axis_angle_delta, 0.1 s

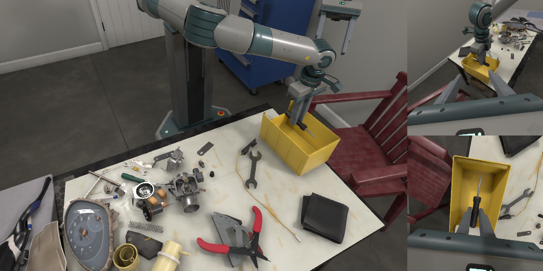R 638 73 135, 0 0 -100, 7 -100 0, 21. L 532 249 315, 54 -55 -64, -71 -70 0, 80. Camera 1120 -538 815, -60 30 -74, 44 90 1

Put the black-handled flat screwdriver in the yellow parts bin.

right position: 0.0 0.0 -5.8; rotation: 0.58 -0.24 -0.78 0.6; gripper: 0.0
left position: 0.0 0.0 0.0
